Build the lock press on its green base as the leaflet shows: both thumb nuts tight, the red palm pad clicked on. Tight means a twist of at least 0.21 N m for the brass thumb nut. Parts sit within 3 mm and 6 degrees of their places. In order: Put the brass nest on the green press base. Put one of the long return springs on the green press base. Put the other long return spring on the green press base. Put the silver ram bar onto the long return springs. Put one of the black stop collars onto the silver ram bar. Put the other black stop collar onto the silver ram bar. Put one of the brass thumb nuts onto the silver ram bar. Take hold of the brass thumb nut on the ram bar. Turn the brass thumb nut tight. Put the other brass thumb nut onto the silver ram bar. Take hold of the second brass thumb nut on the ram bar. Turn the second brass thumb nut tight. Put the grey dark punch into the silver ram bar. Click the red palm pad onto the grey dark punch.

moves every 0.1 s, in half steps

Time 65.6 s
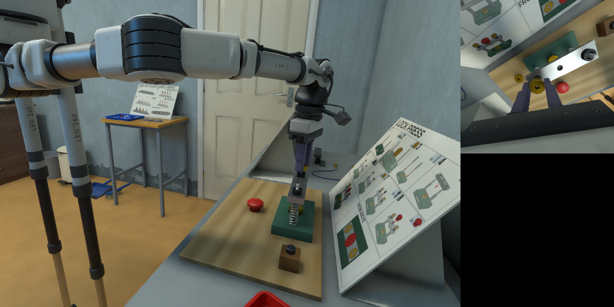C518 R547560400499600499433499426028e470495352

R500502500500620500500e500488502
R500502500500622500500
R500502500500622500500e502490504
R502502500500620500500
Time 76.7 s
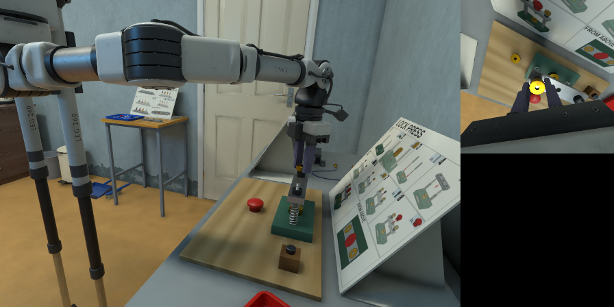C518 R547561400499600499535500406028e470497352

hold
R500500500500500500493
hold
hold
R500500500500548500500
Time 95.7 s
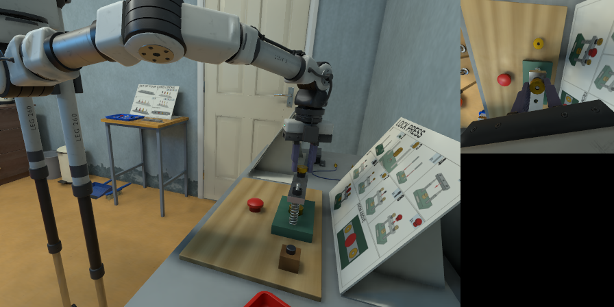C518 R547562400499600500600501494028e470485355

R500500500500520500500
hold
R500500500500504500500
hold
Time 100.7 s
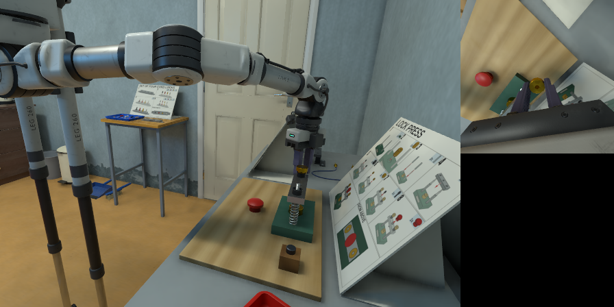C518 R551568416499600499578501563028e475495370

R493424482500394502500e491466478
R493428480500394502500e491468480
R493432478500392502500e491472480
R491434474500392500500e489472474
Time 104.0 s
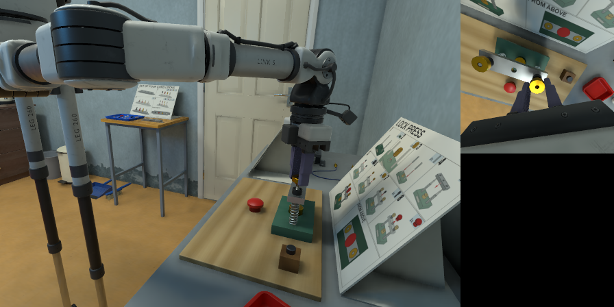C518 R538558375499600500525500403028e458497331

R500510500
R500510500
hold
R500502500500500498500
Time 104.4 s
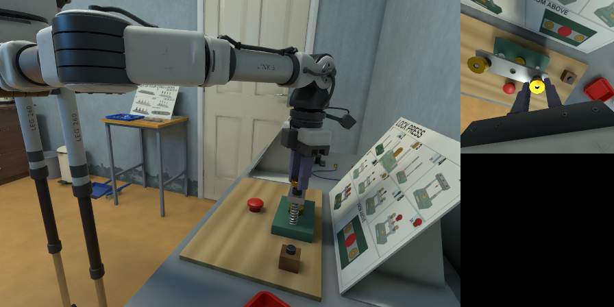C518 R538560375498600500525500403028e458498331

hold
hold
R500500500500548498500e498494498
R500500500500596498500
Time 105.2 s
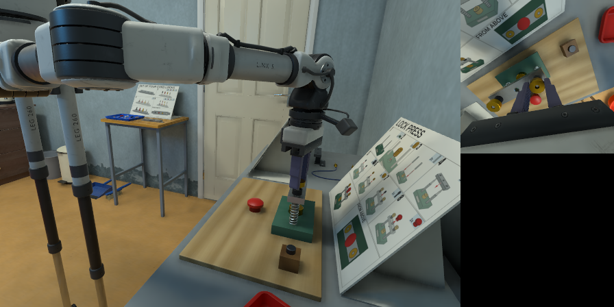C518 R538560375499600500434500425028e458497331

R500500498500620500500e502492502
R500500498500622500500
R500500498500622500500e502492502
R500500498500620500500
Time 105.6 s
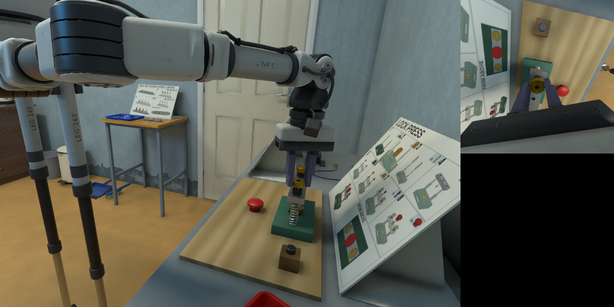C518 R538560375499600500400499503028e458495331

R500500498500620500500e500486502
R498500498500622500500
R498500498500622500500
R498500498500620500500e500494500
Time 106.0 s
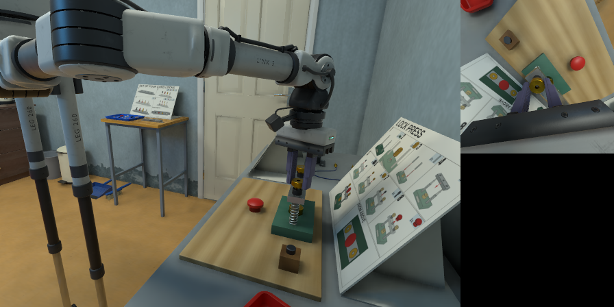C518 R538560375500600500430500571028e458494331

R498500498500620500500e500486502
R498500500500620500500
R498500500500622500500e502486504
R498500500500622500500
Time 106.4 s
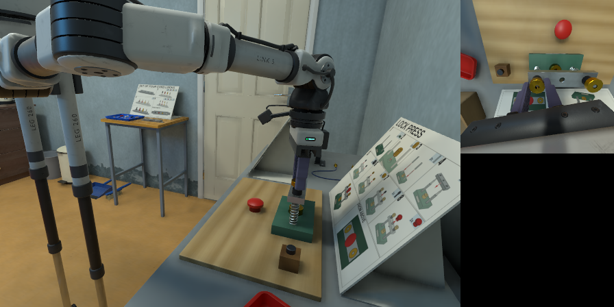C518 R538560375500600500520500598028e458491332

R498500500500620500500e500490502
R498500500500620500500e502488504
R498500500500620500500
R498500500500620500500e500484504
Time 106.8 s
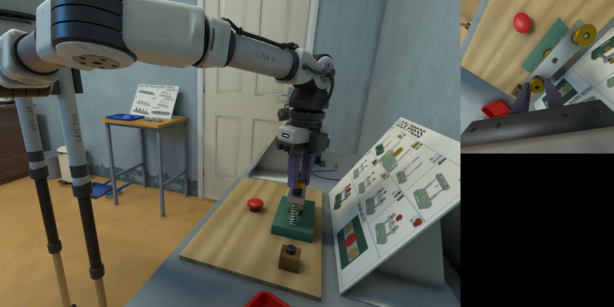C518 R538560374500600500588501547028e458489332

R498500500500620500500
R500500502500614500510e500484506
R500500502500574500508
hold
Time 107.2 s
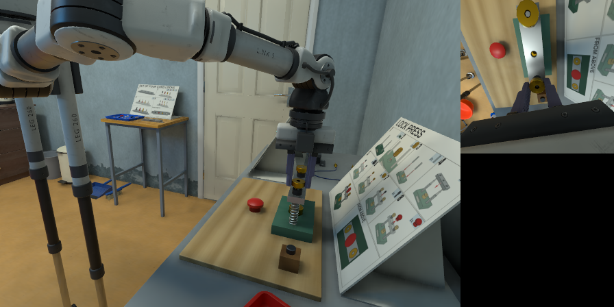C518 R538560374499600500597501475028e458486333

hold
hold
hold
R500500500500492500500
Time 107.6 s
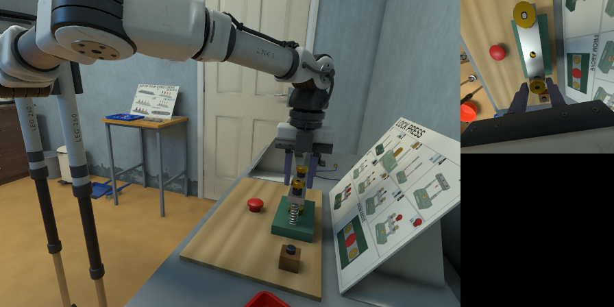C518 R538560375499600500597501474036e458486333

R500500500500452500500
R500500498500408500500e500510496
R500500498500384500500
R500500500500380500500e500512496
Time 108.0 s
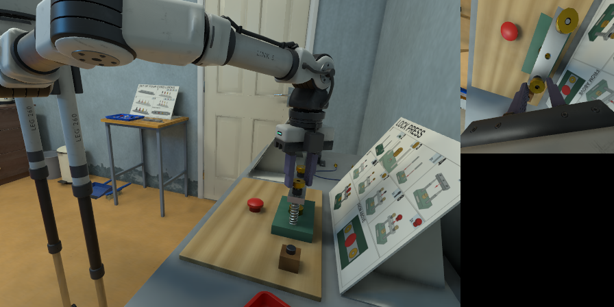C518 R538560375500600500592500539036e458488333

R500502500500380500500
R500500500500380502500e498508498
R500500500500380502500
R500500500500380500500e500508498
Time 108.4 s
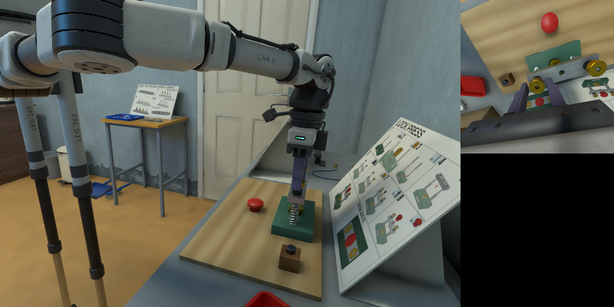C518 R538560375499600500530501595036e458491332

R500500500500380500500
R500500500500378500500e500510498
R500500500500378500500
R500500500500380500500e498504498
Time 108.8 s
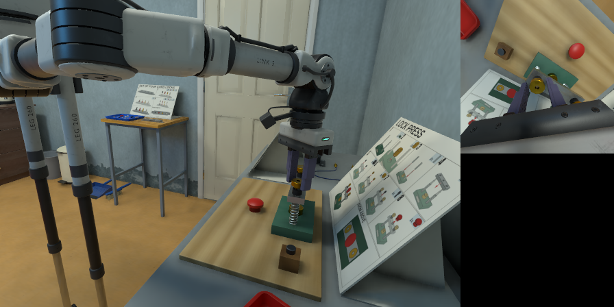C518 R538560375499600500455500589036e458494331

R500500500500380500500
R500500500500380500500e498506498
R500502500500380500500
R500500498500380500500e502508500
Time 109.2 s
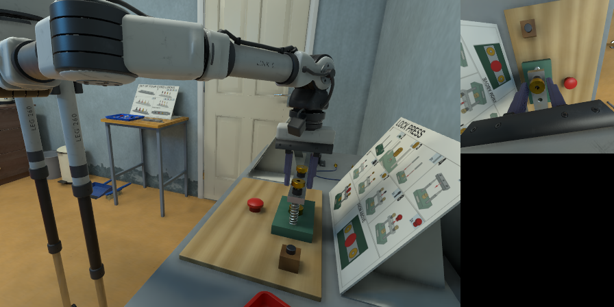C518 R538560375499600500401499513036e458495331

R500500500500380500500e500502500
R500500500500380500500
R500500500500380500500e498506498
R500500500500380500500
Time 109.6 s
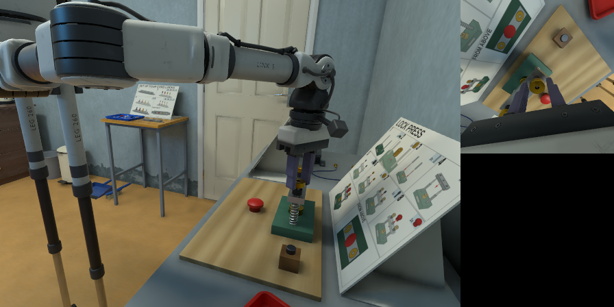C518 R538560374499600500426499433036e458497331

R500500500500378500500e500502500
R500502500500378500500
R500500500500380500500e500502500
R500500500500388500487
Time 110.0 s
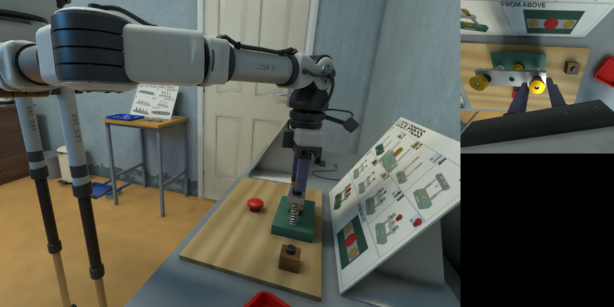C518 R538560374499600500494500400036e458498331

R500498500500428500500
R500500500500472500500
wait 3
R500500500500500500493
hold
hold
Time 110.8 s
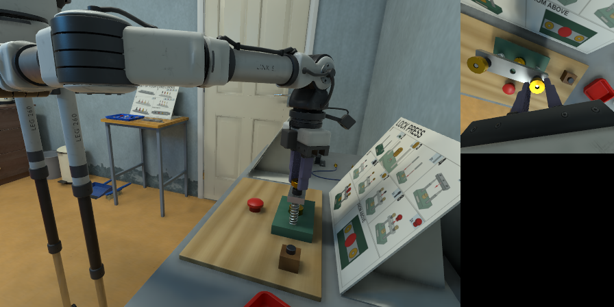C518 R538560375499600500526500403028e458498331

R500500500500548500504e502494502
R500500500500598500500
R500500500500620500500e502492502
R500500500500620500500
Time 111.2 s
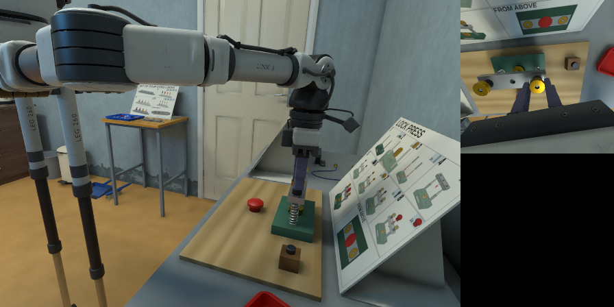C518 R538560375499600500471500404028e458497331

R500500500500620500500e502492502
R500500500500620500500
R500500498498620500500e498492500
R500500498498620500500
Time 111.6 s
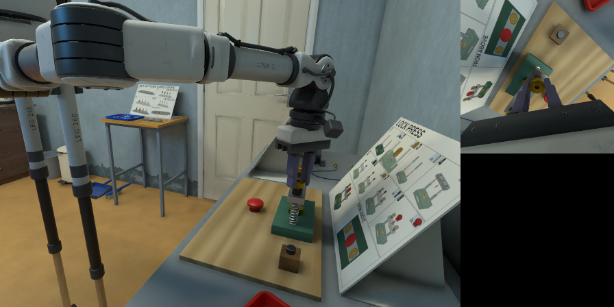C518 R538560375499600500408499460028e458496331

R500500498500622500500e502490502
R500500498500622500500
R500500498498620500500e500490502
R500500498498620500500
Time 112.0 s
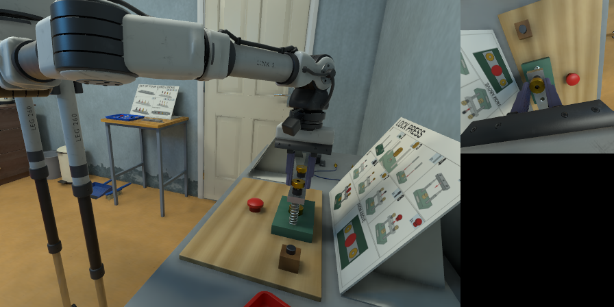C518 R538560375499600500411499545028e458495331

R498500498500620500500e500492500
R498500498500622500500e502488502
R498500498498622500500
R498500500500620500500e500488502
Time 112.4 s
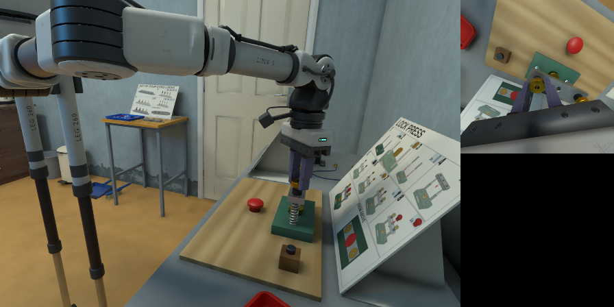C518 R538560375500600500477500597028e458493331

R498500500500620500500
R498500500500620502500e500486504
R498500500500620502500
R498500500500620500500e502486504
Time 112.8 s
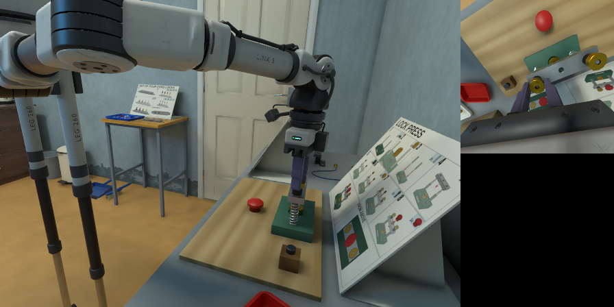C518 R538560375499600500560500580028e458491332

R498500500500620500500
R498500500500622500500e502488504
R500500500500622500500
R500500500500612500510e502484506
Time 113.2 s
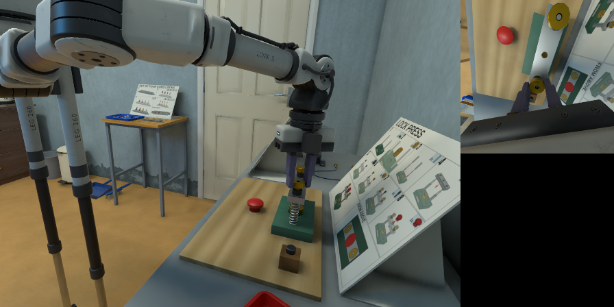C518 R538560374500600500599501516028e458489332

R500500500500572500508
R500500500500528500500
hold
R500500500500492500500
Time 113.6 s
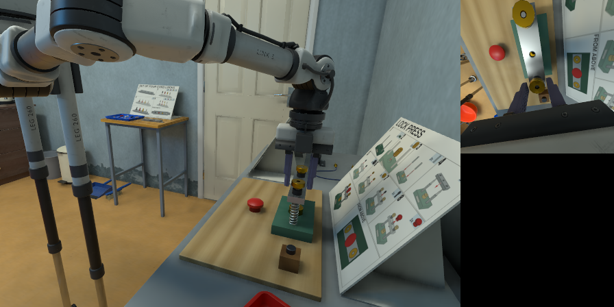C518 R538560374499600500596501474036e458487333

R500500500500452500500
R500500500500406500500e502512498
R500500500500384500500
R500500500500380500500e500508498
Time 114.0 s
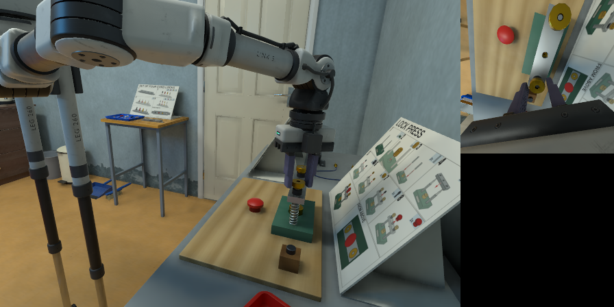C518 R538560374500600500596501528036e458489332

R500502500500380500500
R500500500500380500500e504510500
R500500500500380500500
R500500500500378500500e500510498
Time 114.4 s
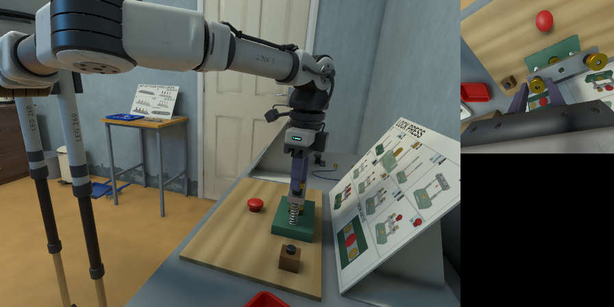C518 R538560374500600500540500591036e458492332

R498500500500378500500
R500500500498380500500e500504500
R500500500500380500500
R500500502500380500500e502508500
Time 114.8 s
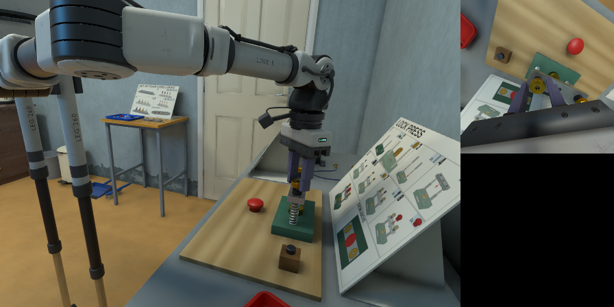C518 R538560374500600500466500594036e458494331

R500500500500380500500
R500500500500380500500e504506502
R500502500500380500500
R500500500500380500500e500502500
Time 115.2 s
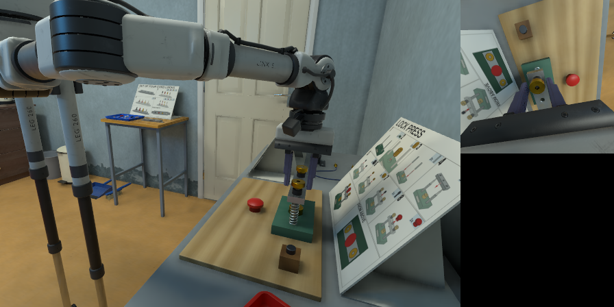C518 R538560375499600500403499524036e458496331

R500500500500380500500
R500498500500378500500e500502500
R500500500500378500500
R500500500500380500500e500502500
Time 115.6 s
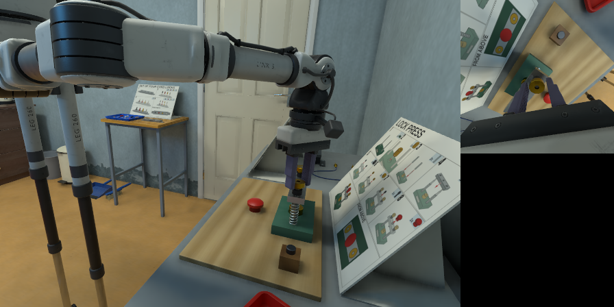C518 R538560375499600500420499440036e458497331

R500502500500380500500
R500500500500380500500e500502500
R500502500500380500500
R500500500500388500487e500502500
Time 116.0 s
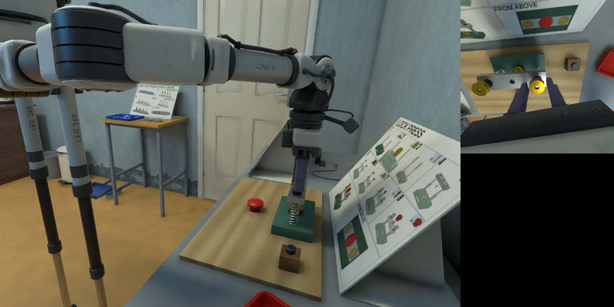C518 R538560375499600500494500400036e458498331

R500500500500428500500
R500498500500472500500
hold
R500500500
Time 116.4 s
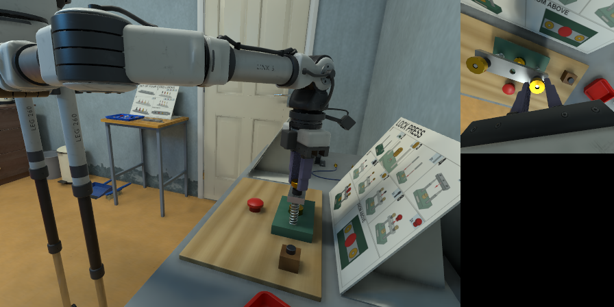C518 R538560375499600499526500403028e458498331

hold
R500500500500500500493
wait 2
R500500500500548500504
R500500500500598500500e500498500
R500500500500620500500
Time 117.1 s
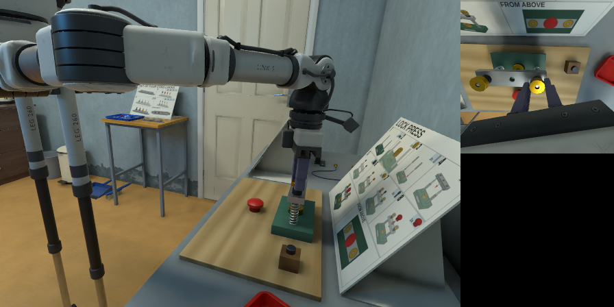C518 R538560375499600500481500402028e458498331

R500500500500620500500e502492502
R500500500500620500500
R500500500498620500500e500490502
R500500498498620500500
